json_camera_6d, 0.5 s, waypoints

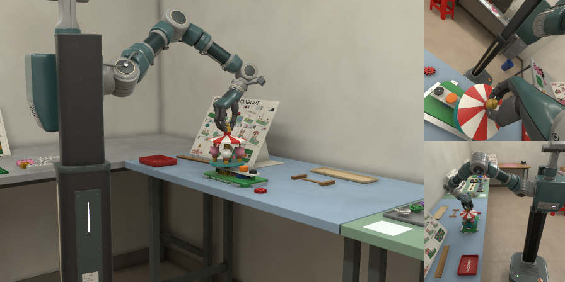R 57 -50 1896, 0 99 16, -78 10 -62, 18, tips 15 30 124, 24 63 126, 5 62 125, -10 42 56, -22 41 51. Base. Camera 424, 0 -99 -15
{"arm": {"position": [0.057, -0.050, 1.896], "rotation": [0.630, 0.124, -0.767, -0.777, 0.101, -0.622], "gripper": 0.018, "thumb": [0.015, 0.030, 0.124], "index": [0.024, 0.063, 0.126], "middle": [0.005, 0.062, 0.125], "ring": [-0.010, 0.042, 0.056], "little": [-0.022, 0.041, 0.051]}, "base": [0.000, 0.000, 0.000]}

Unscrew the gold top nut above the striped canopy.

{"arm": {"position": [0.057, -0.050, 1.897], "rotation": [0.968, -0.042, 0.246, 0.250, 0.152, -0.956], "gripper": 0.003, "thumb": [0.017, 0.050, 0.117], "index": [0.022, 0.050, 0.122], "middle": [0.005, 0.052, 0.121], "ring": [-0.010, 0.043, 0.056], "little": [-0.021, 0.041, 0.052]}, "base": [0.000, 0.000, 0.000]}
